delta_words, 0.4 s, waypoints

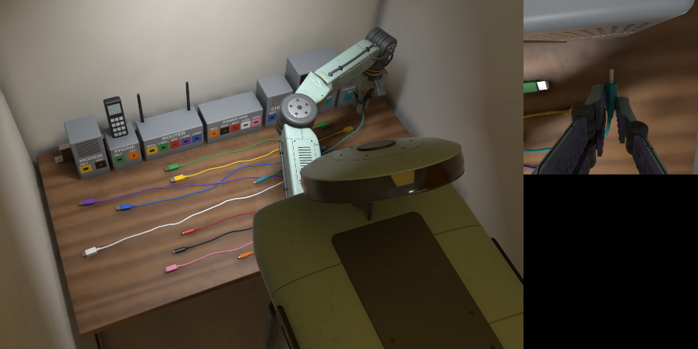R 380 1247 1248, -1 100 4, 96 0 29, 10. Base. Camera 2123, 4 79 61, 100 -6 0

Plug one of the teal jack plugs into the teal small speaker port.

R left 5 down 17 away 13 ccw 6 close 10 B500500500
